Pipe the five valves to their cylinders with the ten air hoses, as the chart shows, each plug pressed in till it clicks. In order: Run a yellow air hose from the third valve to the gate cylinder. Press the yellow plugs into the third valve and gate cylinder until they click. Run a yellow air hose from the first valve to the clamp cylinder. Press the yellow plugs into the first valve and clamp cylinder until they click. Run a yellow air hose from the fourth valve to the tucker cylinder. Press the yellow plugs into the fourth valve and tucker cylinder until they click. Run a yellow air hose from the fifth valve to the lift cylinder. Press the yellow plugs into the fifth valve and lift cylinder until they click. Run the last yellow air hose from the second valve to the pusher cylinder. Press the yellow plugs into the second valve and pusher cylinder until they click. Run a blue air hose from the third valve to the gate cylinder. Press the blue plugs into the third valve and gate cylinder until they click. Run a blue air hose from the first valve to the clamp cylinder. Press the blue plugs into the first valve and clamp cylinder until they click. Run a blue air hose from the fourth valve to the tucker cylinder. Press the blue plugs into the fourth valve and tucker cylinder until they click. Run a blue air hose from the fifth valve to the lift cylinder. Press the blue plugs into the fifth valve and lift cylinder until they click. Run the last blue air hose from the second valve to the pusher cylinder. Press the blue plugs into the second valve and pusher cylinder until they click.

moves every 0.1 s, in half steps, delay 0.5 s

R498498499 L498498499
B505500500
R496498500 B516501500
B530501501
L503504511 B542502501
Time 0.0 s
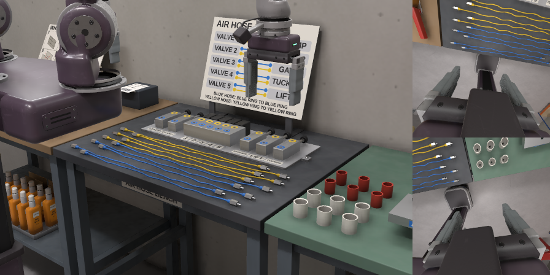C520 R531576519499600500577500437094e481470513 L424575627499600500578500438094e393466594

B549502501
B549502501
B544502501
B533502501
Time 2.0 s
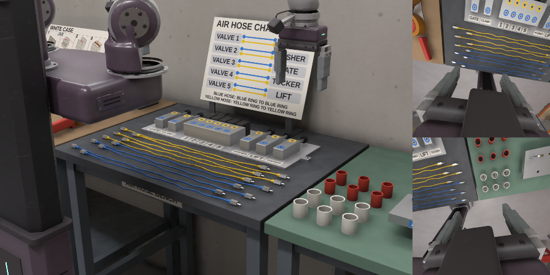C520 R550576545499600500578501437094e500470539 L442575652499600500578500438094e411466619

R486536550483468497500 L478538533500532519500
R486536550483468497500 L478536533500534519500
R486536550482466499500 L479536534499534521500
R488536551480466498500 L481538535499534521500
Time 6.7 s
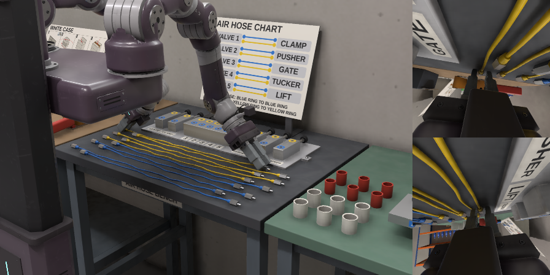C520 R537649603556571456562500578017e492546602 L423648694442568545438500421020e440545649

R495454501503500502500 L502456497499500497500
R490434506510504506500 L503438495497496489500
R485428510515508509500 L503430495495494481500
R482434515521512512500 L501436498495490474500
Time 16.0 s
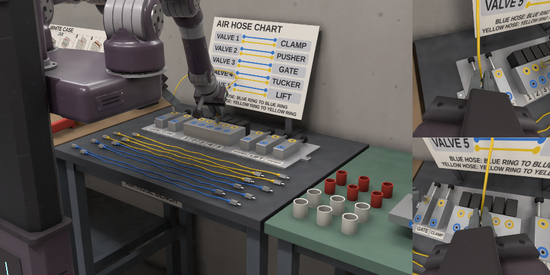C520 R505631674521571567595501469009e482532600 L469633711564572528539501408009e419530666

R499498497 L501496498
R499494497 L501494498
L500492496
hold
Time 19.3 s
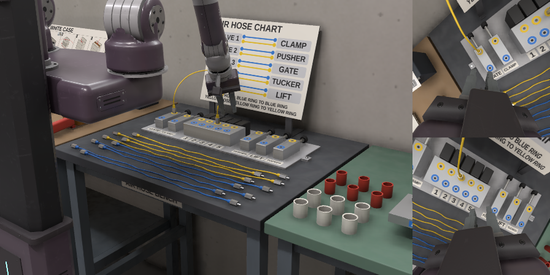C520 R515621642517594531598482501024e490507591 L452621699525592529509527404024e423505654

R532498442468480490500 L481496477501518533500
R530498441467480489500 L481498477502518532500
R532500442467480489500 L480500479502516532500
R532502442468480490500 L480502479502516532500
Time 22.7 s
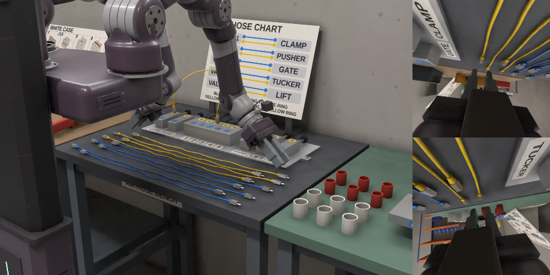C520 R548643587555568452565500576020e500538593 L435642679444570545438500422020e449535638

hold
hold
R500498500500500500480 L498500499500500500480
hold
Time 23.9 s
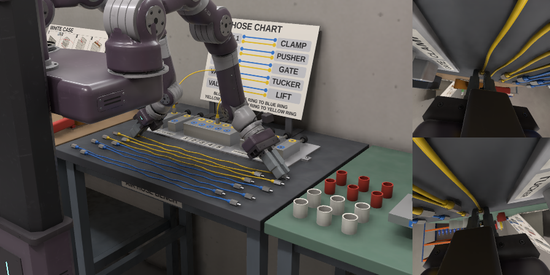C520 R548650588554568451567500574014e500547593 L436648679444570545438500422014e449544638

R472452532528506512500 L491454515497488466500
R471462534530506513500 L491464518495490465500
R472468535530508513500 L491468518494490466500
R472468535531508514500 L490468517493490465500
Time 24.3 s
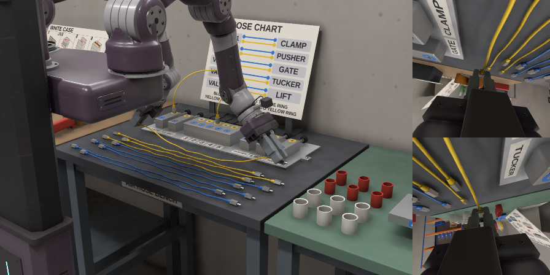C520 R546637590553573457567495574014e500534593 L437637679449575543440506420014e448531638

R471468534531510514500 L489468519494490464500
R469468533531512514500 L489468519494490464500
R470470535533512515500 L491470518493492465500
R468472537532514517500 L494472518492492467500
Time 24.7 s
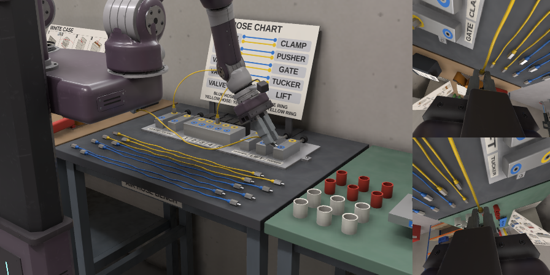C520 R540628597545585472571485569014e498517589 L435628683467586538449518416014e439514642

R469474540532516517500 L494474518490492466500
R468474542532516517500 L496474519490492466500
R465476542530516516500 L497476517491492469500
R462478547530516516500 L501478514491492469500
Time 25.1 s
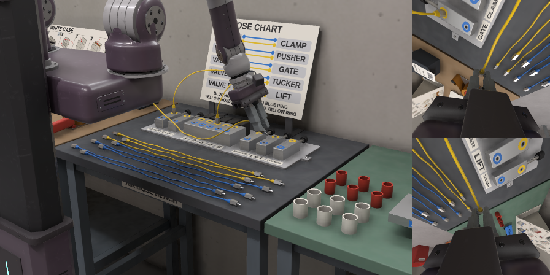C520 R534621605535593489578478559014e496506585 L433621687489594533462527411014e426504646

R460482551530518516500 L503480514490492471500
R459484553528520515500 L506484513489494472500
R458488552528520515500 L506486513487494471500
R456488550530522513500 L506486513487492471500
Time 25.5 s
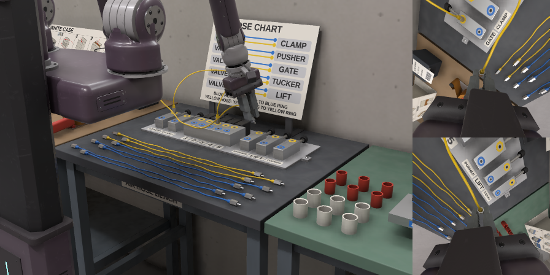C520 R527615614524597508586475544014e495499583 L432616691511596526475529408014e415498649

R457488549530522513500 L507486511489492472500
R457488549530522513500 L506484510489492475500
R460488548530522513500 L508484510488492477500
R461490549528524512500 L514488508487492476500
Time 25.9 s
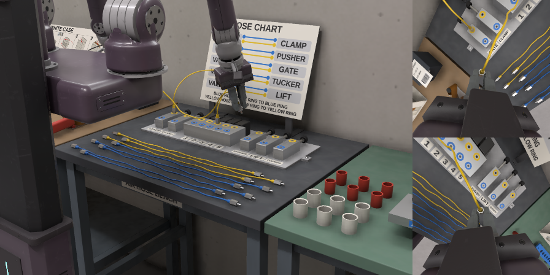C520 R519611625516596525594478526014e494493585 L433612694531593520486525404014e408495655

R459492557526524511500 L527492505488492477500
R453494567525522508500 L545494499489492479500
R449500574524520507500 L568498492490494482500
R446506582522518506500 L588504481490494485500
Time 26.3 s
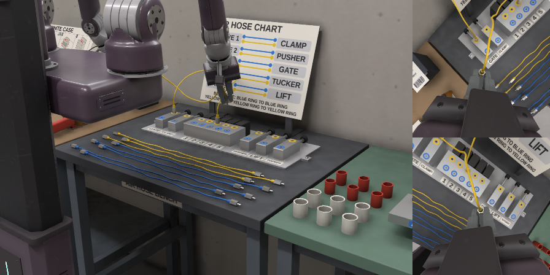C520 R510609636513590542598483505014e492492589 L434609698547587514496518402014e402496660

R446508587519518507500 L602508477490492485500
R448512588519518507500 L608512476490492485500
R461524581516514505500 L600524485493496489500
R484542574511508502500 L584542504497498493500
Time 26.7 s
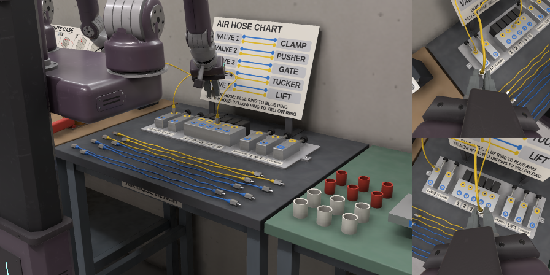C520 R500608650515582555599491486014e485494594 L442608699560579510504509401014e401500663

R504556560 L562556516
R513562540 L542564520
R514556523 L525560517
R508548510 L510552506
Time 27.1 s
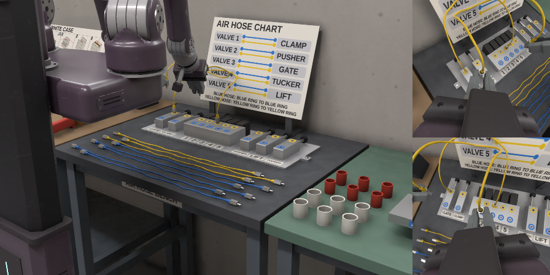C520 R489611669520575563596499471014e474503602 L464611695568573507510500400014e412506662

R503540499 L502542501
R502532497 L501534498
R501520498 L501522498
R501508498 L501510498
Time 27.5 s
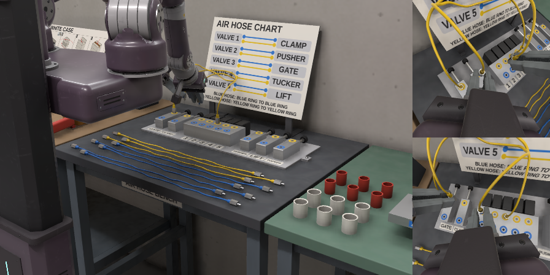C520 R490624681521573565595500469014e472518609 L476624699569572506510499400014e421520664

hold
hold
hold
hold
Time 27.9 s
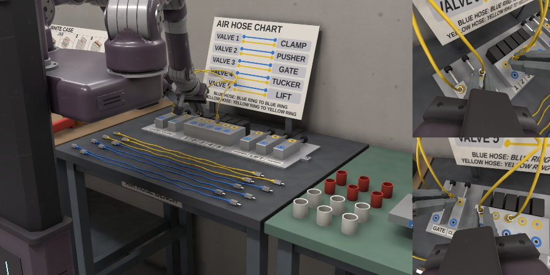C520 R491632682521573565595500469014e473528611 L477633700569572507510499401014e422531665

hold
R502498497 L500498496
hold
L500496496
L500496496
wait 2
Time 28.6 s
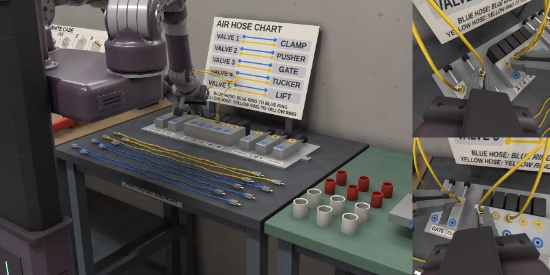C520 R491633682521573565595500469014e473529611 L477634701569572507510500401014e422532665

R502504497 L499504497501500498500
R502510497 L499512497
R502512497 L501514498501500498500
R501512498 L501510498
R499514497 L499512497
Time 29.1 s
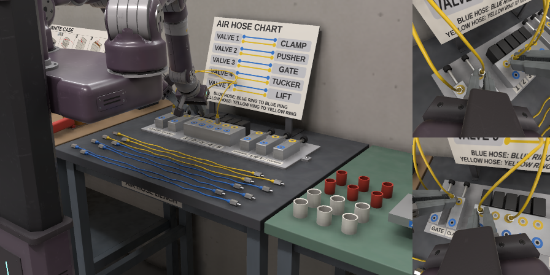C520 R491633682521573565595500469014e474529611 L478634700569572507510500401014e422532665

R499514495 L499514495
R499514495 L499514495
R499514495 L499514495
R500508496 L500506496
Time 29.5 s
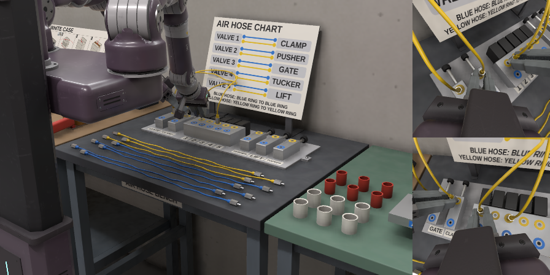C520 R491635682521573565595500469014e474531611 L478636700570571507510500401014e422535665

R500500496 L500498496
R500498496
hold
hold
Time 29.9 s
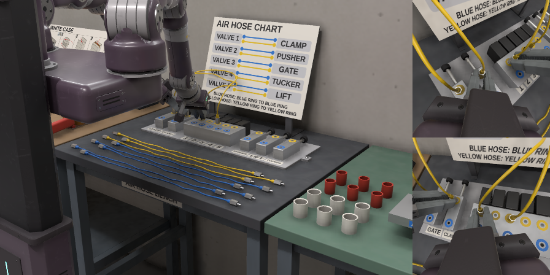C520 R491636682522572566595500469014e474534611 L478638700571570508510501401014e422537665

R500498496500500500510 L500498496500500500510
R500498496500500500507 L500498496500500500507
L499496497
hold
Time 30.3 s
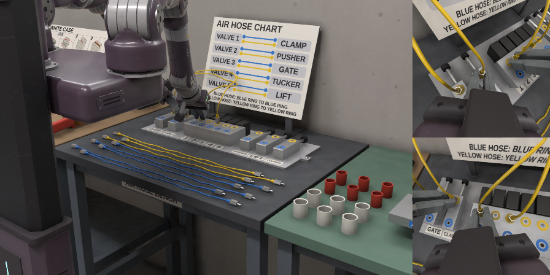C520 R491636682521573565595500469014e474533611 L478638700570571507510500401014e422537665

R501490503 L504490498499500502500
R503478511 L514476499500500504500
R506472513 L520470498
R506474510 L516474496501500503500
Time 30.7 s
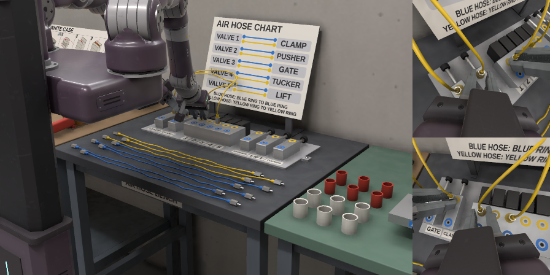C520 R491637682521573565595500469021e474533611 L478638700570571507510500401022e422537665

R503482507 L511482497
R501490503 L505490499499500502500
hold
hold
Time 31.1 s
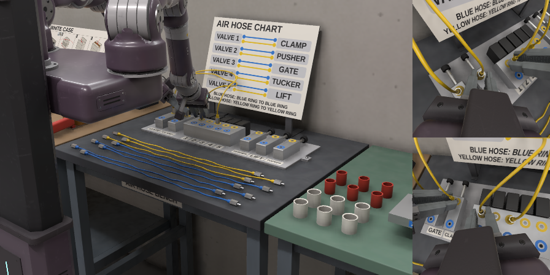C520 R492634683521573565595500469021e474532611 L479636701569572507511500401021e423535664

hold
hold
R502498497 L498498496
R503498495500500500480 L497498498500500500480
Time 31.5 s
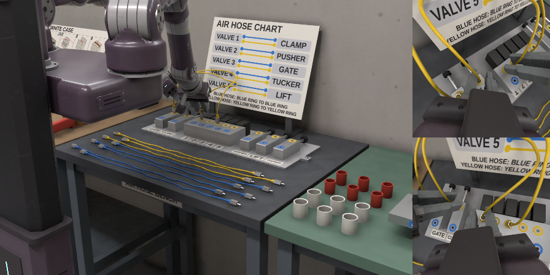C520 R492631685521573565595500469021e474529611 L481632701568573507511500401021e425531664

L497498498
hold
L499498497
hold
R499500497 L502500497
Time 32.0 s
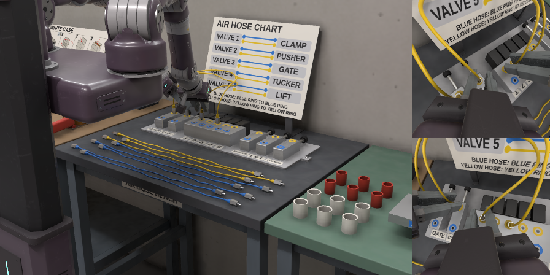C520 R493631685521573565595500469021e474529611 L481632701568573507511500401021e425531664

R497504498 L503504495
R498512496 L501510494
R499520495 L500520493
R499524495 L499524495
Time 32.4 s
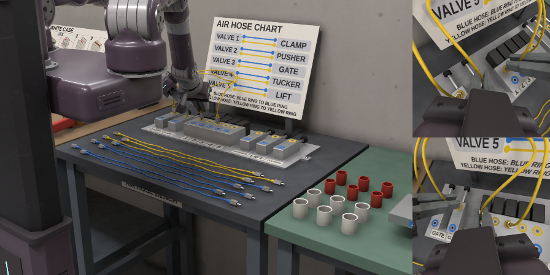C520 R493631685521573565595500469009e474529611 L481632701568573507511499401009e424531664

R499528495 L499526495
L499526495
hold
R500510496 L499510495
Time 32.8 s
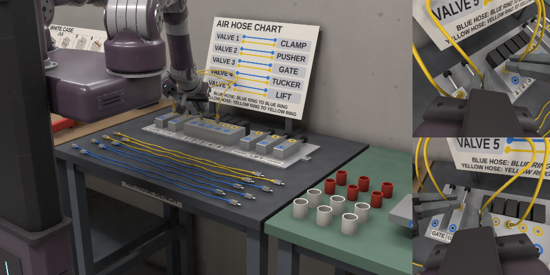C520 R492631685522572566595500469009e474530611 L481632701568573508511500401009e424532664

R500502496 L500502496
R500496496 L500496496
R499494497 L500494496
R499492497 L500492496
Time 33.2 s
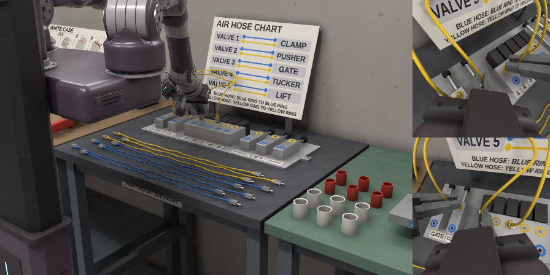C520 R492632685522571567595500469009e474532611 L481633701569572508511500401009e424534664

hold
hold
hold
hold
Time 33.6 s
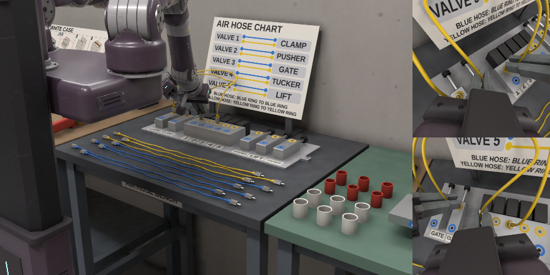C520 R492632685521573565595500469009e474531611 L481634701568573507511499401009e425533664

hold
R499492495 L499490495
hold
R500492493
hold
R499494495
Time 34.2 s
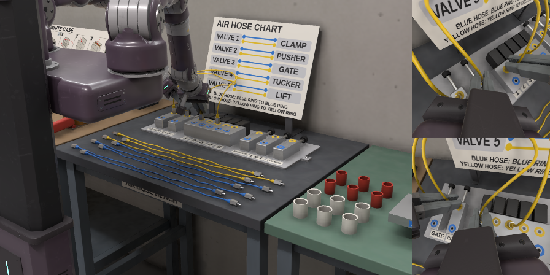C520 R492632686521573565595500469009e474530611 L482633701568573507511500401008e425532664

hold
R499496495500500500517 L496492495500500500516
hold
hold
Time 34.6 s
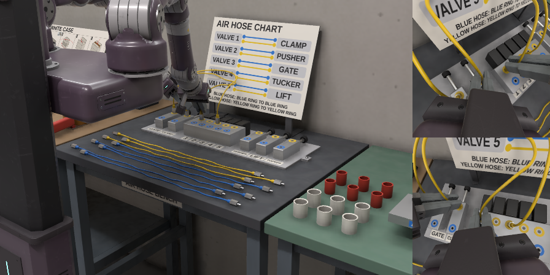C520 R492632685521573565595500469008e474530611 L482633701568573507511500401008e425532664

L499500495500500500500
R500498496 L499500497
R495484481 L484486495
R490466462500498500500 L465466493502500501500
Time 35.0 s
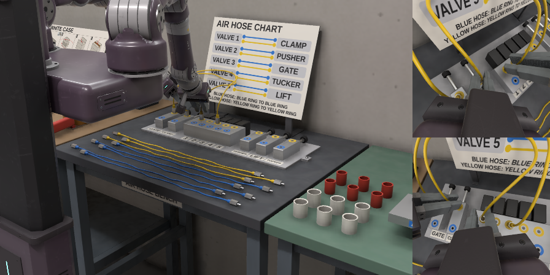C520 R492631685521573565595500469025e474530611 L482632701568573507511500401023e425532664

R490460447492490498500 L452458490506504506500
R495462439483482497500 L449460488509506512500
R505472438477478496500 L452470487512508519500
R515482439474476494500 L456480488514510523500
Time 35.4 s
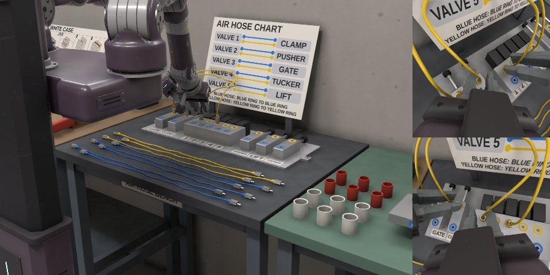C520 R492631684521573565595500469025e474529611 L481632701568573507511500401024e425531664

R523490442469476493500 L461488488513510524500
R526496441469476493500 L463492487515510525500
R527498439469476493500 L463496485514510527500
R528498438467478492500 L461496484514510527500
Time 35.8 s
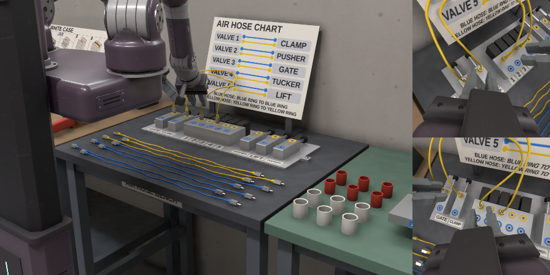C520 R490623674517577561598496478025e475517608 L470624699564577509508505400024e420520664

R530498439467478492500 L464496483514510527500
R530498439467478492500 L464496483513508529500
R528498438467478492500 L463496485511508528500
R528498438467480492500 L463496485511508528500
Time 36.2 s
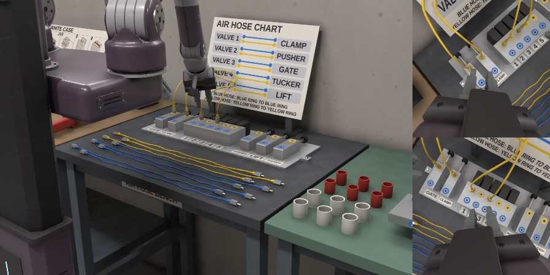C520 R495621662511588546599488498025e480509604 L462622697550585514499517401024e419511661

R530498439468480490500 L463498485512508531500
R530498439468478490500 L463498485512508531500
R528500438468478490500 L463496485512506531500
R528500438469480489500 L462496482511506532500
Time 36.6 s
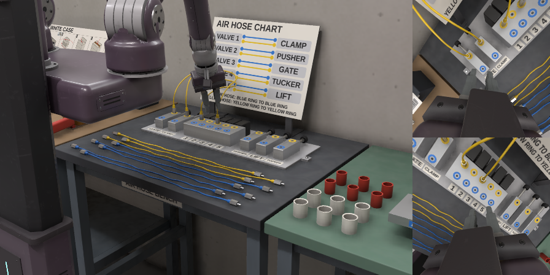C520 R502621649511596527597484518025e484504602 L454621695534592519488525404024e421506657

R528498438468480488500 L461498484508508533500
R529498436468480488500 L461498484508508533500
R529502436469480486500 L461500484509508536500
R529506436470480484500 L461504484509510536500
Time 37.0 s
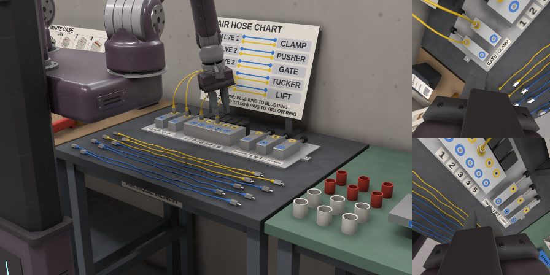C520 R508621637514599507592484537025e487503601 L446620692515595526477529407024e423502653

R529510436468482483500 L458510484508510537500
R527516435468482483500 L458516484508508537500
R527524439470482484500 L463522485506508536500
R526530441471484483500 L464528486505510538500
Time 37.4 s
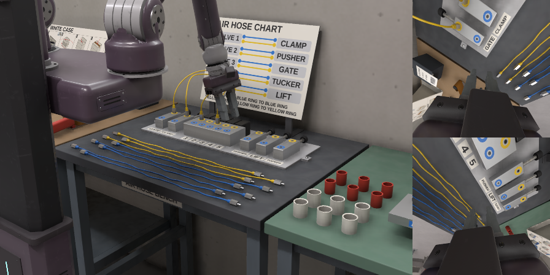C520 R514621624523596488583487553025e488503600 L439620690494595532465528410024e427501650

R526534445474484482500 L466534487505510538500
R522536448474484482500 L468536488505510538500
R521538450475486483500 L469538489505512535500
R520538451479488485500 L470538487502510532500
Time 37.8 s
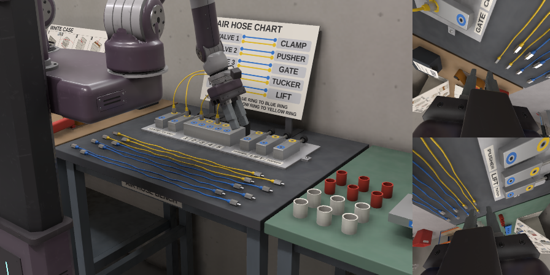C520 R521624611537589471574491567025e489508601 L430622687472588537453521415024e432505648

R518536455486494489500 L472534488502508524500
R514530462492502493500 L477530491502504513500
R507518476 L485518494
R502506489
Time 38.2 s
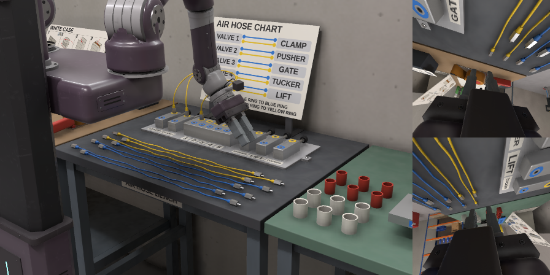C520 R527633599552575459564498577025e489523604 L423631684450575543441507420024e441521647

R499500497498500499500
R499498497
hold
hold
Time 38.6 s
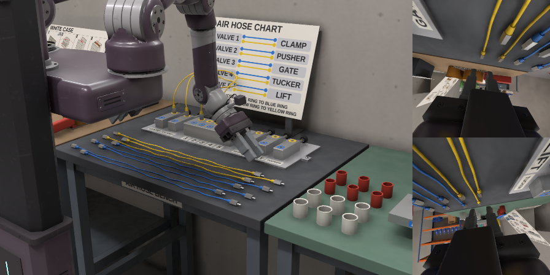C520 R530639592556569454563500578025e491530604 L418637683443568545438500422024e443529647

hold
R498500499 L498500499
R499502502 L499502502
hold
hold
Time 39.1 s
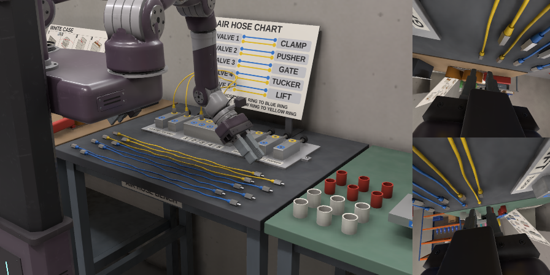C520 R530639591556568454563500578025e491532604 L418637683443568545438500422024e443530647

R499502497500500500496 L499504497500500500496
R503522499 L502524501
R506542501 L505544503
R503544502 L503544502
R500532500 L500532500
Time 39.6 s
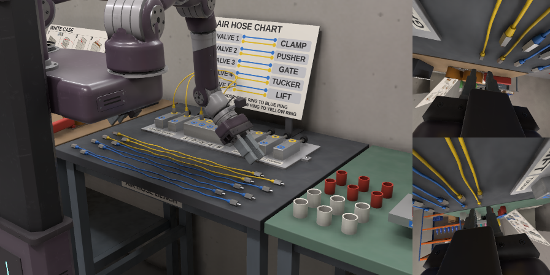C520 R530640591556568454563500578025e491532604 L418638683443568545438500422024e443531647

R498518499 L498516499
R499506497503500499500 L498506496
R498502496
L501500498
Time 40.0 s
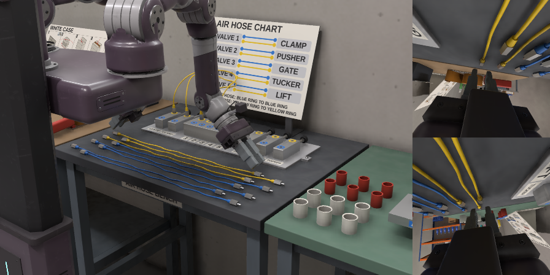C520 R531644592556568453563501577021e492538604 L419643684443568545438500422020e443536647

hold
R499502497500500500480 L500498500500500500480
hold
R498502499502500501500
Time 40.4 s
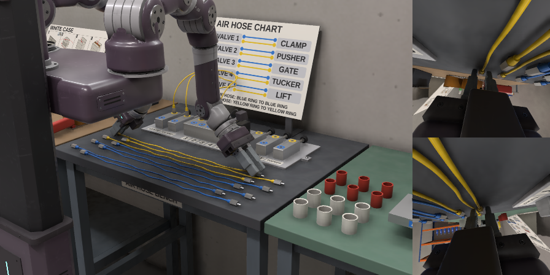C520 R531649592557568454563500577020e492542604 L419648684443568545438500422020e443541647

hold
R500500500 L501494498
R497480501 L502476497
R496454502503502502500 L504456493499500497500
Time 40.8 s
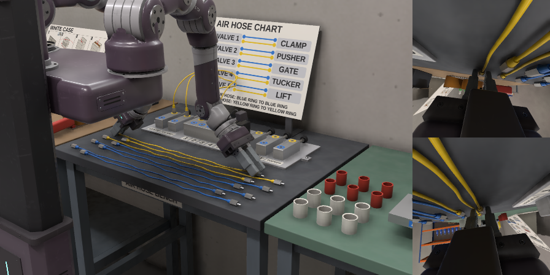C520 R531649592557568453563500577014e492542604 L419648684443568545438500422014e443541647

R497434501511506504500 L511438490496496491500
R501424498519512507500 L518430485493490484500
R508432498527516509500 L529436482492486479500
R516446496529518510500 L537448480489484475500
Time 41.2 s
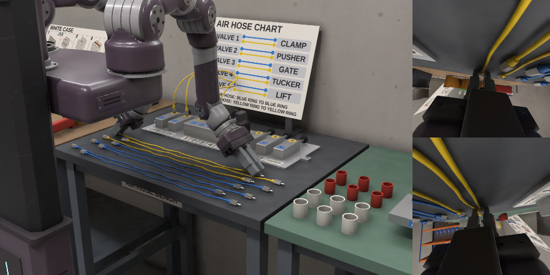C520 R531649592557568453563500577014e492542604 L419648684443568545438500422014e443541647

R520458493531518511500 L542458481490482473500
R522464494531516511500 L542466481490482473500
R521468496531516511500 L539468481490480471500
R519468495531516511500 L537468480491478469500
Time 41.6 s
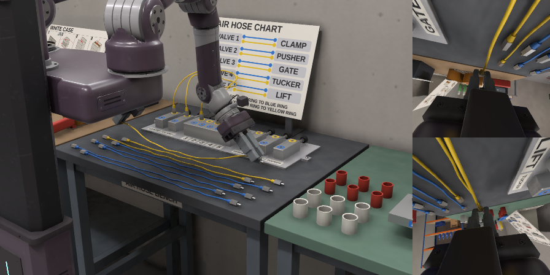C520 R531635593551575459567494574014e495522600 L423634682448575541441503419014e442522646

R517468494532518510500 L538470479492478470500
R519468495532518510500 L540470480493478468500
R518472497529516510500 L539472481493478468500
R515474498529514510500 L539476481495478469500
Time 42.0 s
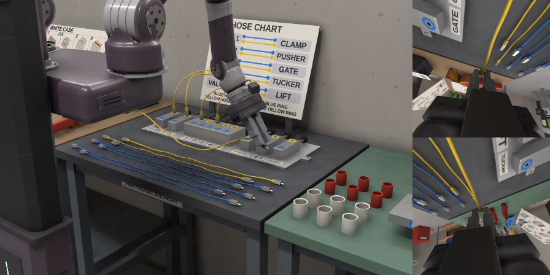C520 R535627592541586470576486563014e500511593 L431627678458585532451508413014e441512645

R513476501529514510500 L542478481495476469500
R513478501529516510500 L543478479495476469500
R514480504529516510500 L547480477498478468500
R513480505529514510500 L552480475498480468500
